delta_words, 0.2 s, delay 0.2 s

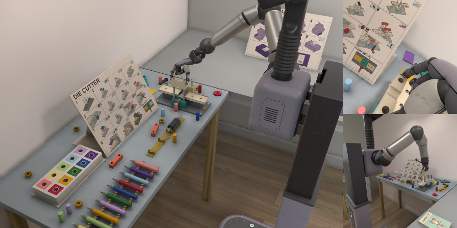R 37 852 1433, -18 93 -32, -88 0 47, 45, tips 13 0 105, 13 77 105, 5 37 53, -8 36 47. Base. Camera 1007, 0 59 81, 100 0 0

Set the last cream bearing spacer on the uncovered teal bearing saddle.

R down 11 close 15t501521500i501480500m500500500r500499501 B500500500
